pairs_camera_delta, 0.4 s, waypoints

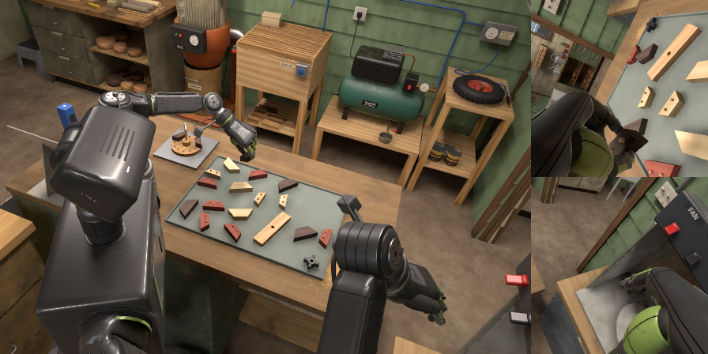R 211 216 620, -7 74 67, 98 -7 19, 96, tips 15 -12 123, 21 106 124, 4 106 125, -13 107 122, -28 104 102. L -62 -79 1319, 23 57 79, -78 -37 50, 9, tips 15 -30 124, 16 -63 125, 7 -44 63, -10 -42 56, -22 -42 51. Base. Camera 991, 7 -74 -67

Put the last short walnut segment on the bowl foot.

R: position x=+0 y=+0 z=+0 rotation rx=+0.1 ry=+0.1 rz=+0.0 | L: position x=-47 y=-64 z=+42 rotation rx=+2.3 ry=-26.2 rz=-23.9 grip=-9 thumb thumb_x=+2 thumb_y=-16 thumb_z=-5 index index_x=+2 index_y=+16 index_z=-5 middle middle_x=+0 middle_y=+0 middle_z=+0 ring ring_x=-1 ring_y=+1 ring_z=+1 little little_x=+1 little_y=+1 little_z=+0 | base forward=+0 left=+0 turn_left=+0.0
